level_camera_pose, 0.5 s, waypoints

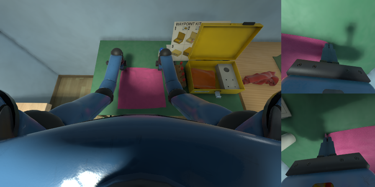R 162 804 536, 0 99 15, 0 15 -99, 2. L -155 804 537, 0 99 15, 0 -15 99, 2. Base. Head 0 69. Camera 834, 0 93 36, 100 0 0
R541701384500599515500515401002 L461701384500599515500485599002 B500500500 E500500

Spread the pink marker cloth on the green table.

R541684369500596529500529404001 L461684368500596530501470596000
